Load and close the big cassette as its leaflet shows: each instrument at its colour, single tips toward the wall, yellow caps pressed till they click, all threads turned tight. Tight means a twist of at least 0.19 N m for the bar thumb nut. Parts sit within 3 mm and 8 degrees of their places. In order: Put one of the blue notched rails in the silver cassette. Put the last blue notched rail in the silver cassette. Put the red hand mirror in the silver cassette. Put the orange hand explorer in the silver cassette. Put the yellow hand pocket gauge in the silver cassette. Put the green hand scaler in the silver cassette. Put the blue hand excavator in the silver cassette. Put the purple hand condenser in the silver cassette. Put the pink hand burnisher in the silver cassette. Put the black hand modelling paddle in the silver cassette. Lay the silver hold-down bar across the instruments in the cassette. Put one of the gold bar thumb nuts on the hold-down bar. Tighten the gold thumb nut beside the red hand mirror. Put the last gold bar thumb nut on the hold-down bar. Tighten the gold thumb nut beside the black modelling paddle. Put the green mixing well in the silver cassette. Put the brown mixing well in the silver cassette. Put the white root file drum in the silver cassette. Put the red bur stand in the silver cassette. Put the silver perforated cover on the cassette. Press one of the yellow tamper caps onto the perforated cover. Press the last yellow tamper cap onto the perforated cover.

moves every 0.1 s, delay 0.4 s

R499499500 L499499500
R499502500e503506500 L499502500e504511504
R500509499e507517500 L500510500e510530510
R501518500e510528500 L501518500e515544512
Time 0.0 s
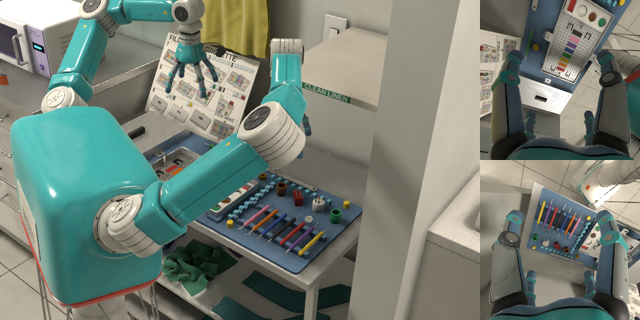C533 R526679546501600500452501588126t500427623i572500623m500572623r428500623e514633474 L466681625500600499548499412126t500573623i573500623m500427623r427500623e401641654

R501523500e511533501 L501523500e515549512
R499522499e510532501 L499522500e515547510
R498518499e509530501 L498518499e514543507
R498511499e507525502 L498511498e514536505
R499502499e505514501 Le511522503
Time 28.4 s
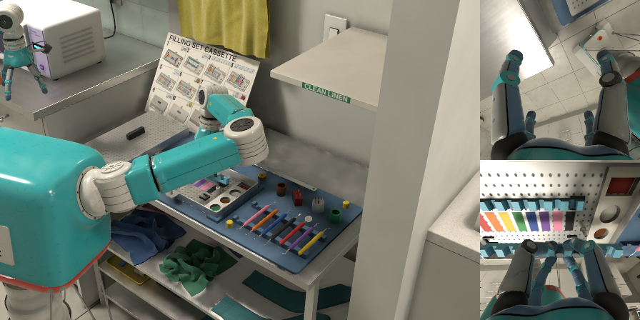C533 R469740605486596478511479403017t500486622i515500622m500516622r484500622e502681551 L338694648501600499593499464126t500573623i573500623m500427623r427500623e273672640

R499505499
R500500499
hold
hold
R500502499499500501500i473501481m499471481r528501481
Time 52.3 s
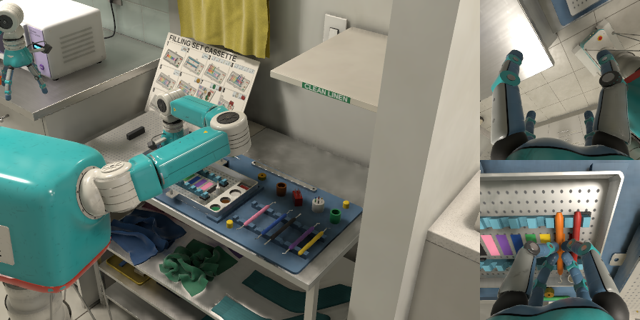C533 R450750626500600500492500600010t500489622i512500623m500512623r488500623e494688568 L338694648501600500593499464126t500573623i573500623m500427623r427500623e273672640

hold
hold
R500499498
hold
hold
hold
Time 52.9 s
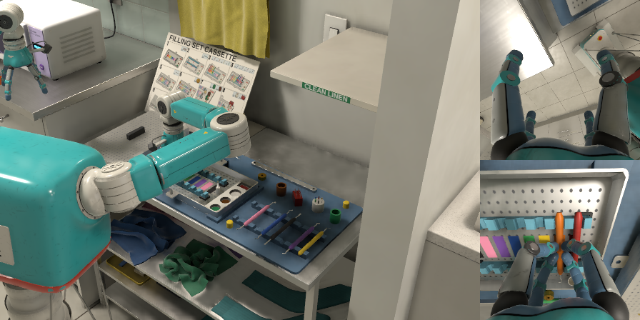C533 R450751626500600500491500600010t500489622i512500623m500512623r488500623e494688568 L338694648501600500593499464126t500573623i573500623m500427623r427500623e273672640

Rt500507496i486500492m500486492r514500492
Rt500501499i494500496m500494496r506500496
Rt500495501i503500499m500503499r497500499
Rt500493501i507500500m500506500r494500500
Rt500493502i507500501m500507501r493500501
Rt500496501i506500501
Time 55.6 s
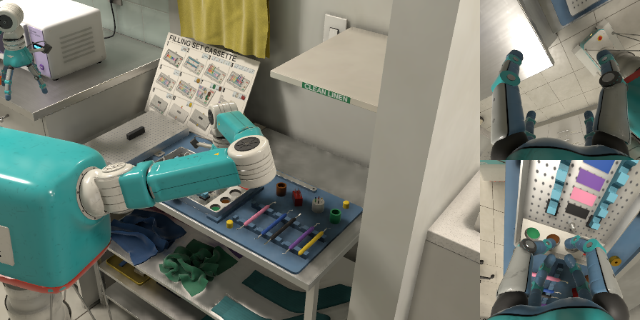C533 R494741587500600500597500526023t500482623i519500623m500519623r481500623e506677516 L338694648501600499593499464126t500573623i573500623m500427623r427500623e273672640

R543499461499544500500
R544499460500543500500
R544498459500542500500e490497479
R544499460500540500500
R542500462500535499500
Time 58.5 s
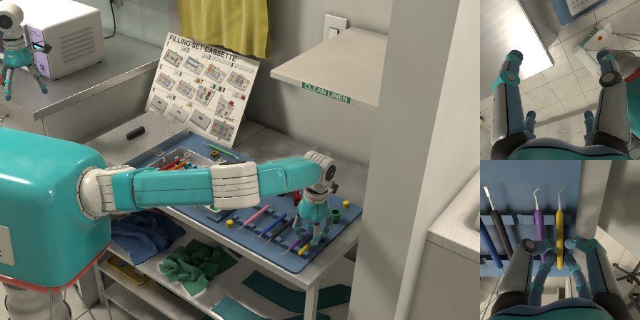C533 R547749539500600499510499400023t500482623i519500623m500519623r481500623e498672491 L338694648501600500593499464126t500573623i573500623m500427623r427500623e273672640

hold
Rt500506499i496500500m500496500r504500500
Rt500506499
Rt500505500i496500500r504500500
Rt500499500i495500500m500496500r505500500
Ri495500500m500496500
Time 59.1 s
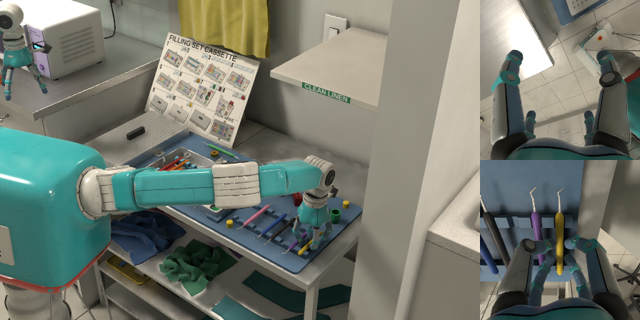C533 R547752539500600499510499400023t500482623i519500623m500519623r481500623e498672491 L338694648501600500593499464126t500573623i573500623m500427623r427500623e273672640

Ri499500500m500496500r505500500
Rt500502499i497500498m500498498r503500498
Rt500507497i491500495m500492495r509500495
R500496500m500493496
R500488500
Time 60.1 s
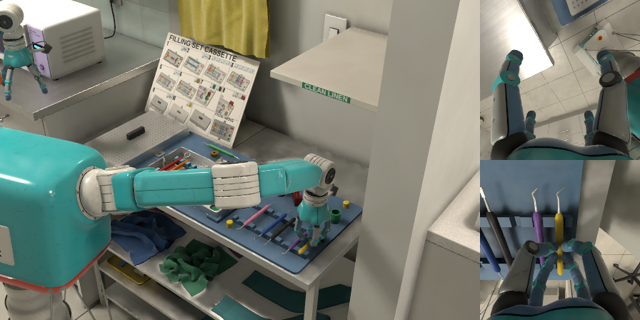C533 R547748539500600499510499400011t500488622i512500622m500513622r487500623e498672490 L338694648501600500593499464126t500573623i573500623m500427623r427500623e273672640

R454496541t500509495i485500491m500485492r516500491
R452498541
R453499542
R453499542
R453499542
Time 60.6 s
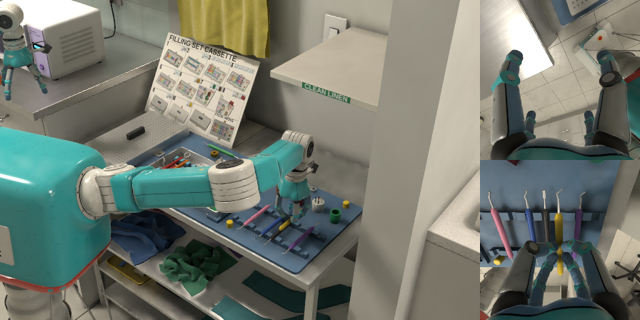C533 R530740555501600499511499401011t500488622i512500623m500513622r487500623e499672492 L338694648501600500593499464126t500573623i573500623m500427623r427500623e273672640

R454499541
R453499541
R453498541e507507549
R453499542e503505554
R454498542
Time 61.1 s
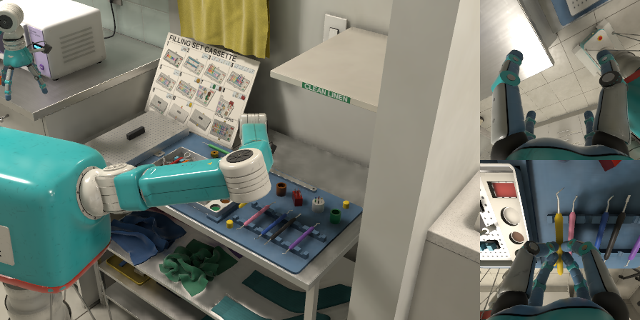C533 R504740578501600499511499401011t500488622i512500623m500512622r487500623e505675509 L338694648501600500593499464126t500573623i573500623m500427623r427500623e273672640

R454499542
R454499541
R455500540
R461503535
R468507528
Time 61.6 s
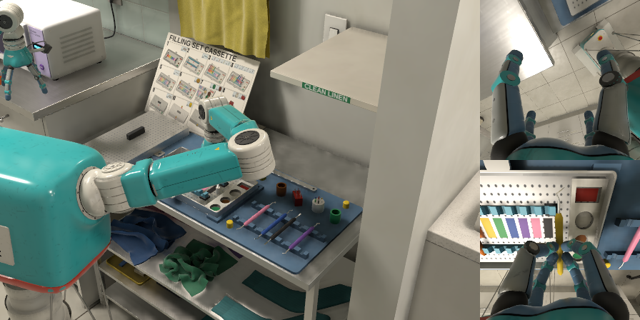C533 R478740601501600499510499401011t500488622i512500623m500512622r487500623e506679538 L338694648501600500593499465126t500573623i573500623m500427623r427500623e273672640

R478511519
R489513509
R497510502e498502503
hold
hold
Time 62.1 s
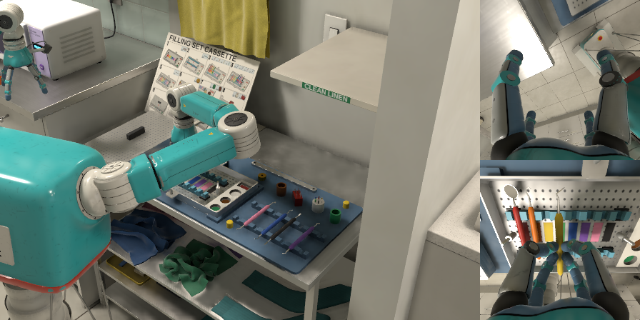C533 R457743620501600499510499401011t500488622i512500623m500512622r487500623e498684562 L338694648501600500593499464126t500573623i573500623m500427623r427500623e273672640

R500499499
hold
hold
hold
hold
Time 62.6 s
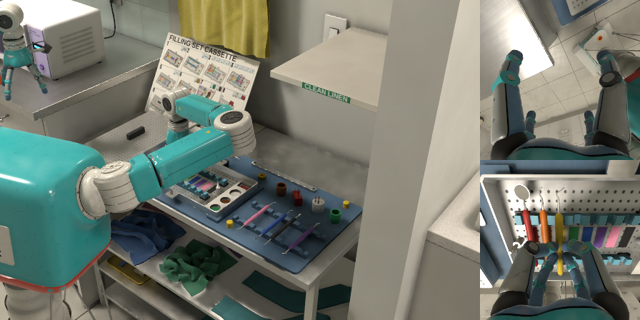C533 R455746622501600500510500401011t500488622i512500623m500512622r487500623e497684563 L338694648501600500593499464126t500573623i573500623m500427623r427500623e273672640

R500498498
hold
hold
hold
R500503500500502500500
R500506501
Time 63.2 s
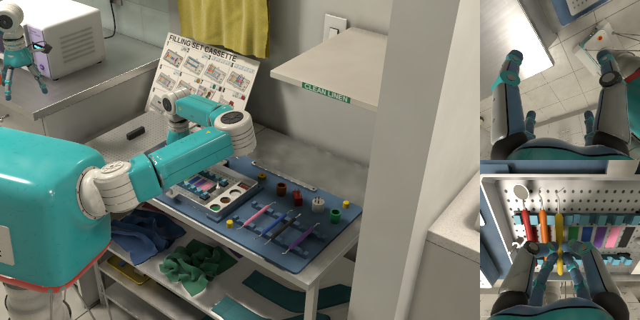C533 R455746622501600500510500401011t500488622i512500623m500512622r487500623e497684563 L338694648501600500593499464126t500573623i573500623m500427623r427500623e273672640

R499507501500502500500
R499506500
R500505499
R500504499
hold
hold
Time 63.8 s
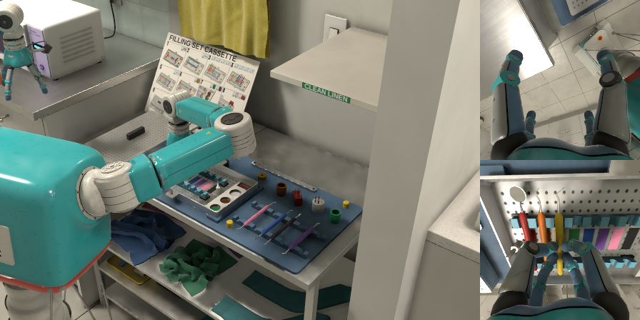C533 R455749622501600500507500400011t500488622i512500623m500512622r487500623e497686564 L338694648501600500593499464126t500573623i573500623m500427623r427500623e273672640

Rm500486492
Rt500505497i490500494m500490494r511500494
Rt500498500i499500498m500499498r501500498
Rt500494501i506500500m500505500r495500500
Rt500493501i507500501m500506501r494500500
Rt500494502i508500502m500507502r494500501
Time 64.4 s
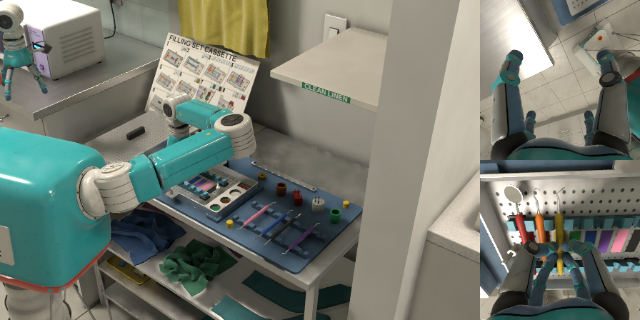C533 R455751622501600500507500400011t500488622i512500622m500512622r488500623e497686564 L338694648501600500593499464126t500573623i573500623m500427623r427500623e273672640

Rt500497501i503500501m500504501r497500501
Rt500500501m500501500
Rt500501500
hold
R499497499
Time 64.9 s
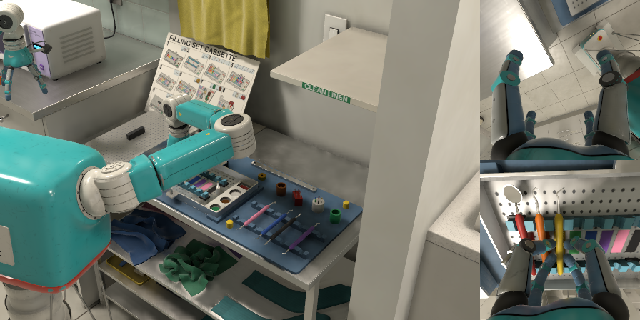C533 R455751622500600500507500400024t500481623i519500623m500518623r482500623e497687564 L338694648501600500593499464126t500573623i573500623m500427623r427500623e273672640

R500491499
R502485502500502499500
R510485511500513499500
R519489521500525500500
R525493528501534500500
R527496531501541500500
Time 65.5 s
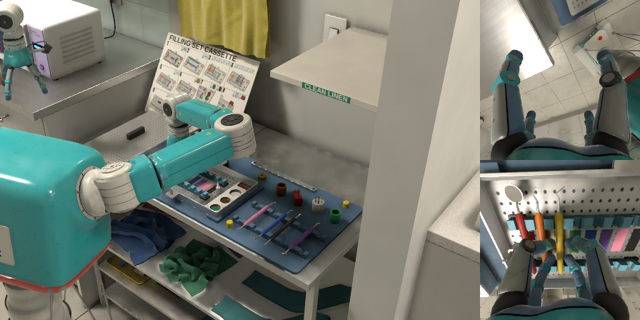C533 R456749622501600500507500400024t500482623i519500623m500519623r481500623e497685563 L338694648501600500593499464126t500573623i573500623m500427623r427500623e273672640

R527497531500545500500
R527498531500546500500
R527499531501545500500
R526499530501543499500
R524500527500537499500
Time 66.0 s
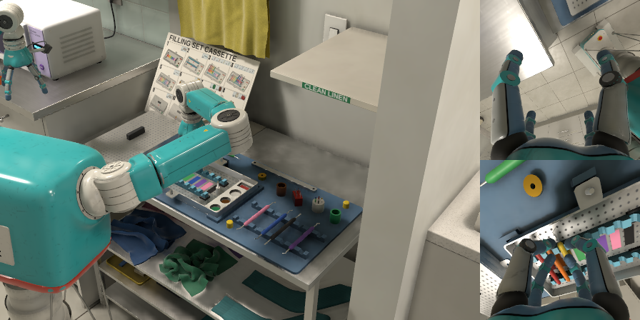C533 R467745636501600500451500413024t500482623i519500623m500519623r481500623e493686569 L338694648501600500593499464126t500573623i573500623m500427623r427500623e273672640

R521502524500529500500
R516504517501521500500
R510505510501513499500
R505503505501506499500
hold
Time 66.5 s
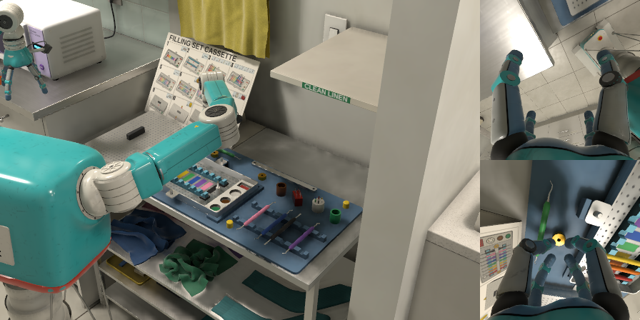C533 R481746652500600499404500473024t500482623i519500623m500519623r481500623e483689581 L338694648501600500593499464126t500573623i573500623m500427623r427500623e273672640

hold
hold
R500504498500500500500
R500509498
R500510498
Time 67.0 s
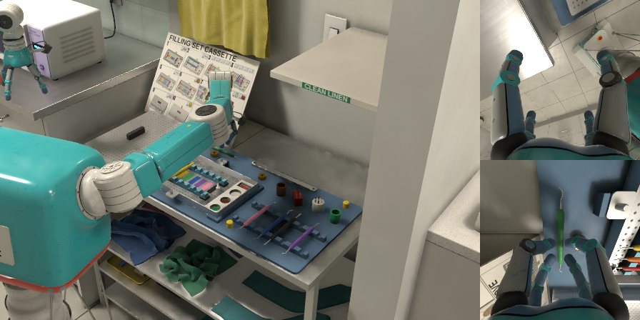C533 R485748656501600500401501490024t500482623i519500623m500519623r481500623e480691584 L338694648501600500593499464126t500573623i573500623m500427623r427500623e273672640

R500509499
R500507499
R500505499
hold
hold
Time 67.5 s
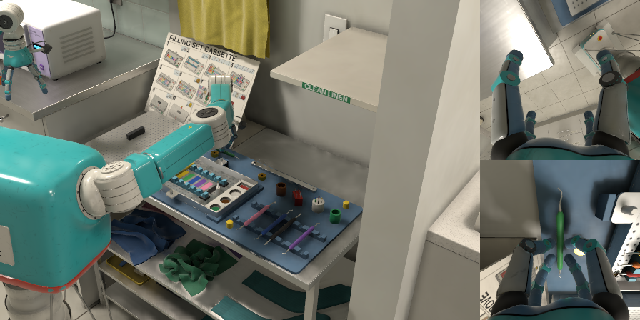C533 R485753656501600500401501490024t500482623i519500623m500519623r481500623e481693583 L338694648501600500593499464126t500573623i573500623m500427623r427500623e273672640

hold
Rt500506500i495500500m500496500r505500500
hold
Rt500506500i495500500m500496500r506500500
Rt500506500i495500500m500495500r506500500
Rt500501499i500500499m500495500r506500499
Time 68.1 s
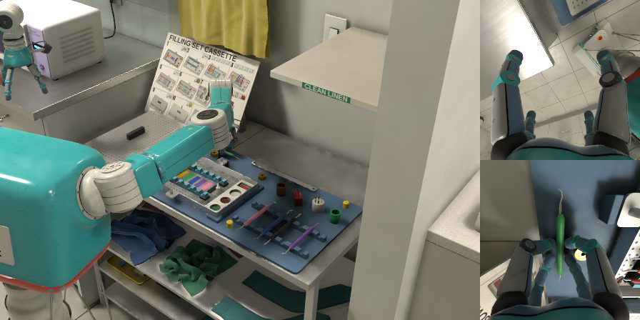C533 R485755656501600500401501489022t500483623i518500623m500518623r482500623e481694583 L338694648501600500593499464126t500573623i573500623m500427623r427500623e273672640

Rt500503499i497500499m500499500r503500499
Rt500507496i491500495m500493496r508500495
Rt500508496i489500495m500492495r509500495
R499495499
R499487499500499500500i489500495m500490495r509500495
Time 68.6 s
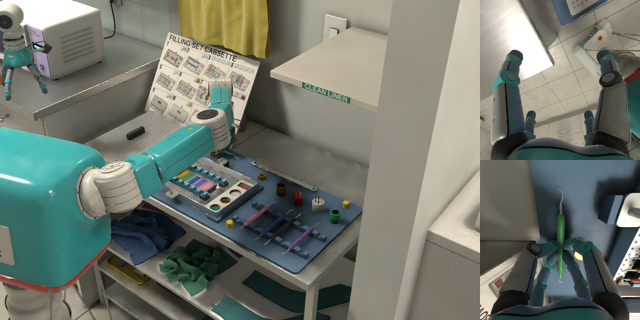C533 R485754656501600500401501490013t500488624i515500623m500514624r488500624e481694583 L338694648501600500593499464126t500573623i573500623m500427623r427500623e273672640

R496478495500492500500t500507496i488500494m500488494r510500494
R491472486500481500500t500508496i486500493m500487493r512500494
R485475475500469500500t500509495i485500492m500486492r513500493
R479483467500460500500i484500491m500485491r514500492
R475491462500455500500t500510494i483500490m501483490r515500491e523487472
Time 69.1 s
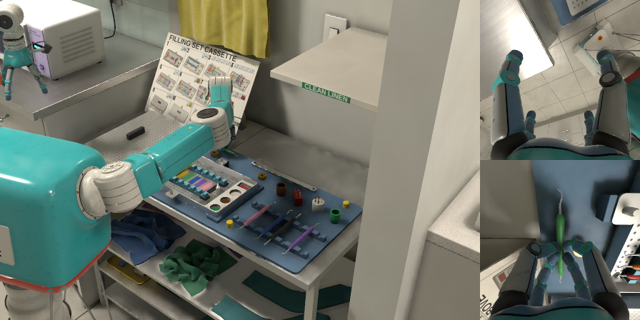C533 R484750655501600499401501485010t500490623i513500623m500514623r489500623e482691582 L338694648501600499593499464126t500573623i573500623m500427623r427500623e273672640

R474496461499453500500
R475499461499453500500
R475500461499453501500
R476501463499458501500
R477502466500465500500
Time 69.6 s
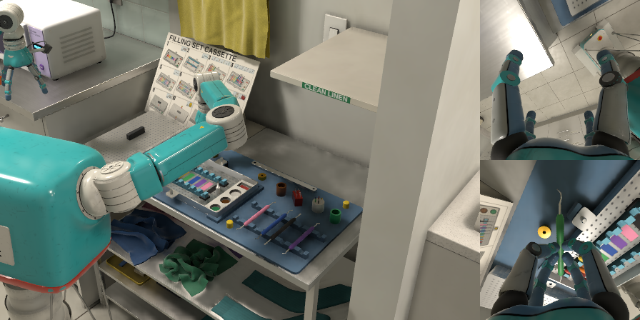C533 R473742638501600500438501421010t500490622i513500623m500513623r489500623e493684568 L338694648501600499593499464126t500573623i573500623m500427623r427500623e273672640

R482505473500475500500
R490508484499486501500
R496507493499494501500
R498504498
hold
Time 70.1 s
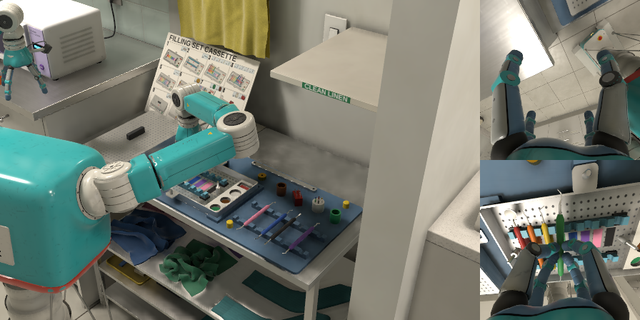C533 R461744620501600500505500400010t500490622i513500623m500513623r489500623e500683558 L338694648501600499593499464126t500573623i573500623m500427623r427500623e273672640

hold
R500498499t500509495i483501490m501483490r515501491
R500500500501501500500i483501490m501483490r515501491
R501504501i483501490m501483490r515501491
R501508501501501499500t500509496i483501491m501483490r515501492
R500508500i483501491m501483490r515501492
